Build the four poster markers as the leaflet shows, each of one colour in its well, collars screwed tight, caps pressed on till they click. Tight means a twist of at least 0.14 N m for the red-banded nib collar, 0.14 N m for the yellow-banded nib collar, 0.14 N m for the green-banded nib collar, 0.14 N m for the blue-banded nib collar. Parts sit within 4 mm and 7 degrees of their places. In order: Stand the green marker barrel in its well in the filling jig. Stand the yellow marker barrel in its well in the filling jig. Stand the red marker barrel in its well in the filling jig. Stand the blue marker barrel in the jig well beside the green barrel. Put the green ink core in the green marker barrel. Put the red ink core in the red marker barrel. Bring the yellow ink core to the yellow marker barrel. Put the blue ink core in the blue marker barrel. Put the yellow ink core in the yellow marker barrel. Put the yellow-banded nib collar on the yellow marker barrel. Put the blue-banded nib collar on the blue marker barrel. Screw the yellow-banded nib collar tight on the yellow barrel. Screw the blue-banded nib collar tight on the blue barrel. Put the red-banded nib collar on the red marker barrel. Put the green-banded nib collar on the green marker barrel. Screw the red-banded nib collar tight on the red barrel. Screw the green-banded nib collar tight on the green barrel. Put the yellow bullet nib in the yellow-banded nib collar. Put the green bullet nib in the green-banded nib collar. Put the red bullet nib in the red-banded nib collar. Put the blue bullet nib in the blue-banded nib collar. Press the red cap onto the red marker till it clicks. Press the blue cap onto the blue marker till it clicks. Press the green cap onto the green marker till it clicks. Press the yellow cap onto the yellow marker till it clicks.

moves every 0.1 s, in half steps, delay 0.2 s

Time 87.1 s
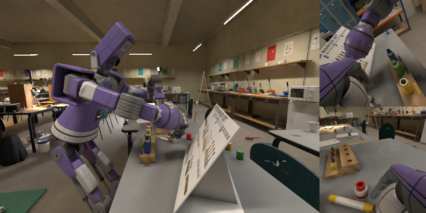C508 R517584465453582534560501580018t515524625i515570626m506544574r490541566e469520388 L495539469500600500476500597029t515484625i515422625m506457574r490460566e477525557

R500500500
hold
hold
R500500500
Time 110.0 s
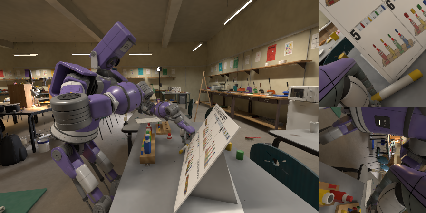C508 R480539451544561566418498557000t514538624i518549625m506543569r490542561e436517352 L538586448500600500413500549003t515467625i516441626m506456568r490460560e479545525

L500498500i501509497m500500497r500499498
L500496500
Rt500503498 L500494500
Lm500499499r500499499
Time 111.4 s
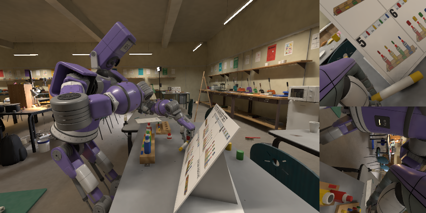C508 R480539451544561566418498557000t514538623i518549625m506543569r490542561e436517352 L538580448500600500413500549004t515467624i516441626m507455563r490457556e480543525

L500434500502502500500
L500432498
L500436498500500500500
L500440498
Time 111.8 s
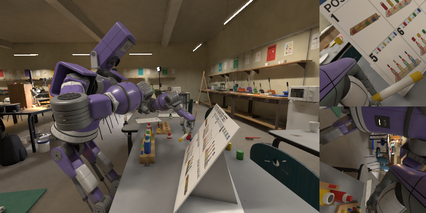C508 R480539451544561566418498557000t514538623i518549625m506543569r490542561e436517352 L538566448500600500413500550004t515467624i516441626m507455564r490457556e483538525

L500446500e516470497
L500460500
L500472502
hold
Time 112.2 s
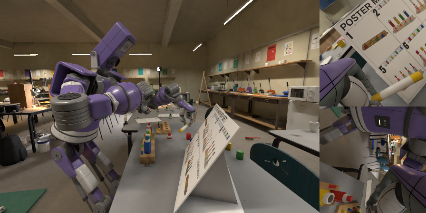C508 R480539451544561566418498557000t514538623i518549625m506543569r490542561e436517352 L538554447501600500413500550004t515467624i516441626m507455564r490457556e487533524

hold
hold
R499480480505514503500
R499456460510528509500 L497502496
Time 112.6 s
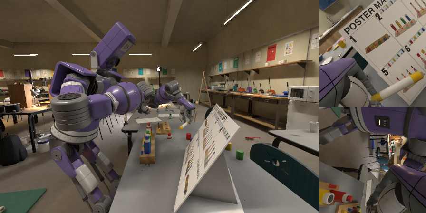C508 R480539451544561566418498557000t514538623i518549625m506543569r490542561e436517352 L538551448500600500413500550004t515467624i516441626m507455564r490457556e488531524

R498426450514540514500 L483512485498496500500
R498402452517548517500 L467526471494490503500
R498392452516552522500 L450538457490484504500
R498394452514554524500e425440478 L438546445487480504500
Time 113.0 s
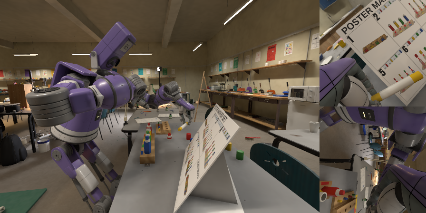C508 R480527443554560559434487574000t514538623i518549625m506543569r490542561e426513346 L536553445500600499412500548004t515467624i516441626m507455564r490457556e487532523

R500408449514556526500i500502500 L433556438485476505500
R500426449515556530500 L433564440485476507500
R502454449511554533500 L443568449487480506500
R503472447510556535500i500502500 L450572455489482506500
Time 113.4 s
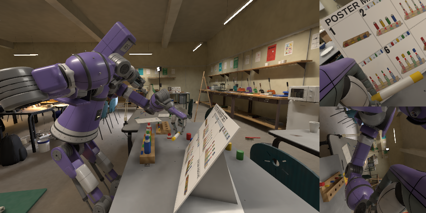C508 R480506431563566541473470591000t514538623i518549625m506543569r490542561e410501342 L523564433497599489406501534004t515467624i516441626m507455564r490457556e482541517

R504496449508554537500i500502500 L471562474492488503500e474532488
R506516448507552541500i500502500 L488550490
R506540448503550544500i500502500 L498526498498498500500
R508560448501548544500i500502500 L500508500
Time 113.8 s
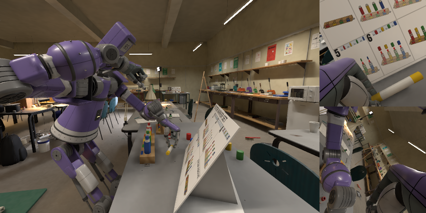C508 R481502419555581521521463590000t514538623i518549625m506543569r490542561e400496341 L514578425495598481403500523004t515467624i516441626m507455564r490457556e475551511

R508584450499546545500i500502500
R508600450499542545500i500502500
R506606450497538545500i500502500
R506600452497534541500i500502500
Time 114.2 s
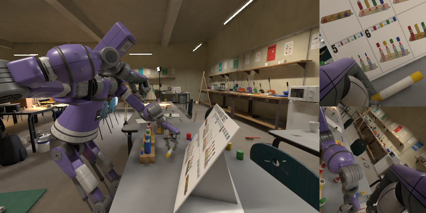C508 R481518407530595506561476575000t514538623i518549625m506543569r490542561e397497341 L514580425495598481402500522004t515467624i516441626m507455564r490457556e474552511

R505578457495524531500i500502500
R504554463496516523500i500502500
R501526480498508512500i500502500
R501508494i500502500
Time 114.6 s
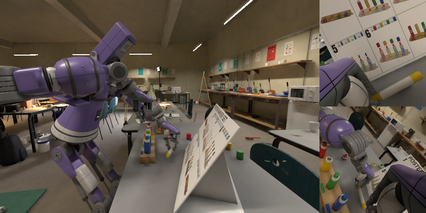C508 R481537397503600501580497560000t514538623i518549625m506543569r490542561e400499341 L514580425495598481402500522004t515467624i516441626m507455564r490457556e474552511

R500500500i500502500
Ri500502500
Rt501504499i500502500 L500502500
Ri500502500 L500506500
Ri500502500 L502510502
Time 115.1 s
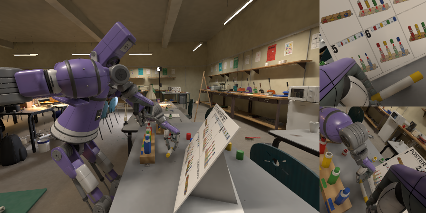C508 R481539395500600500581500558000t514538623i519549625m506543569r490542561e400500341 L514580425495598481402500522004t515467624i516441626m507455564r490457556e474552511

Ri500502500 L502516502502500500500
Ri500502500 L502520502
Ri500502500 L502520500
Ri500502500 L500522502
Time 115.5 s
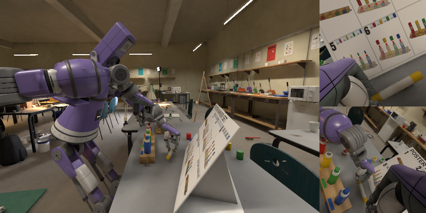C508 R481539395500600500581500558000t514538623i519549625m506543569r490542561e400500341 L514583425495598482402500522004t515467624i516441626m507455564r490457556e473553511

Ri500502500 L497528505
Ri500502500 L504502499500500500500
Ri500502500
Ri500502500 L500504502
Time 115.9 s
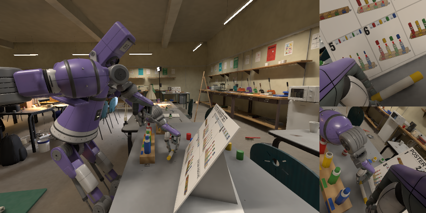C508 R481539395500600500581500558000t514538623i519549625m506543569r490542561e400500341 L515583425497598480402501522004t515467624i516441626m507455564r490457556e473553511

Rt500504499i500502500
Ri500502500
Ri500502500 L502500500500500500500
Ri500502500 Le511488504
Ri500502500 Le520480509
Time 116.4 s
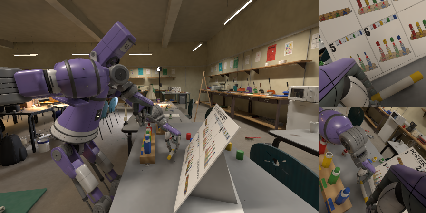C508 R481539395500600500581500558000t514538623i519549625m506543569r490542561e400500341 L515583424497598480403502522004t515467624i516441626m507455564r490457556e473553511

Ri500502500 Le520476511
hold
L500500500
hold
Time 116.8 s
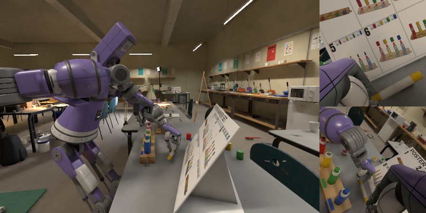C508 R482539395500600500581500558000t514538623i519549625m506543569r490542561e400500341 L516583424497598480403502522004t515467624i516441626m507455564r490457556e476550513

hold
hold
Ri500502500 Le515482506
Ri500502500 Le530460511
Ri500502500 Le536448512
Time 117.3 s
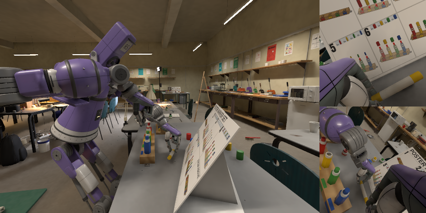C508 R481539395500600500581500558000t514538623i519549625m506543569r490542561e400500341 L516583424497598480403502522004t515467624i516441626m507455564r490457556e477549513

Le536444510
Le535442506
Le531442503
Le520458501
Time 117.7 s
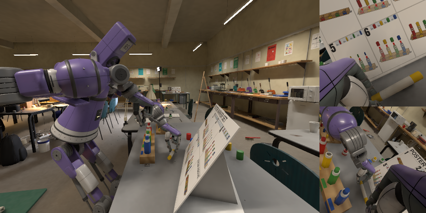C508 R482539395500600500581500558000t514538623i519549625m506543569r490542561e400500341 L516583424498598480403502522004t515467624i516441626m507455564r490457556e484539515

Lt502493498m500500501r500501501
Ri500502500
Ri500502500
Ri500502500
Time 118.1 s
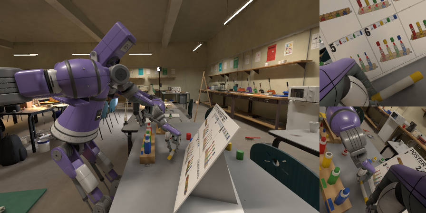C508 R482539395500600500581500558000t514538623i519549625m506543569r490542561e400500341 L516583425497598480403502522004t516467624i516441626m507455564r490457557e488531516

hold
L500502498506500499500
L500506498510500498500
L500510498512500498500
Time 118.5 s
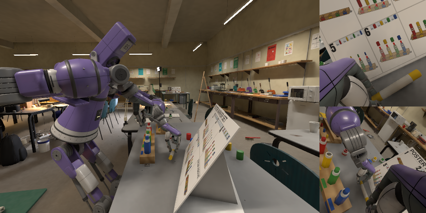C508 R482539395500600500581500558000t514538623i519549625m506543569r490542561e400500341 L516583425497598480403502522004t516467624i516441626m507455564r490458557e488531516

L500512498512500496500
Ri500502500 L500510498
Ri500502500 L500508500502500500500
Ri500502500
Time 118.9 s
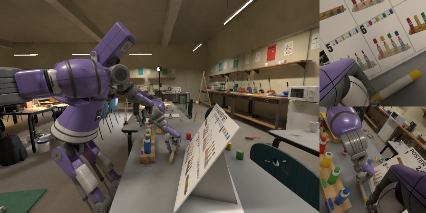C508 R482539395500600500581500558000t514538623i519549625m506543569r490542561e400500341 L516585424499599488403502522004t516467624i516441626m507455564r490458557e488530512

hold
hold
R514518502508510499500t500502499i500504500 Lt500496499i501504499
R531536503516522497500t500494500i499512502m500500502r500499502 Lt500499500i500501500
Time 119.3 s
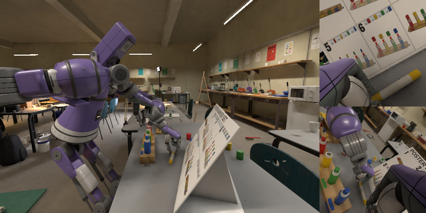C508 R482539395500600500581500558000t514538623i519549625m506543569r490542561e400500341 L516586424499599489403502522004t516467624i516441626m507455564r490458557e488531511

R541548503524532498500t500484500i498524503m500500505r500499504 Lt500501500i500499500
R547554502530540499500t500483501i497524501m500500505r500499505 L500496500t500502500i499498500
R551560504535546500500t500489500i497516499 L500478500t500502500
R551564504535546502500t500496500i498505497 L500458502500502500500t500503500i499497500
